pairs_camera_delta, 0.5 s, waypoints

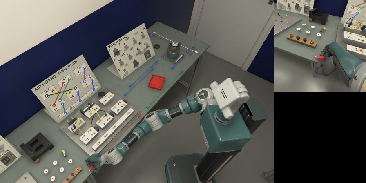R -277 473 1259, -31 84 44, -79 -49 38, 13, tips 17 26 107, 18 65 107, 6 43 74, -10 40 66, -21 39 60. Base. Camera 2100, 0 -62 -79

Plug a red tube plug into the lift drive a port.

position x=+1 y=+3 z=+2 rotation rx=-0.1 ry=+0.3 rz=-0.2 grip=-13 thumb thumb_x=+2 thumb_y=+18 thumb_z=-7 index index_x=+3 index_y=-15 index_z=-6 middle middle_x=+0 middle_y=+0 middle_z=-6 ring ring_x=+0 ring_y=+0 ring_z=-5 little little_x=+1 little_y=+1 little_z=-4 | base forward=+0 left=+0 turn_left=+0.1
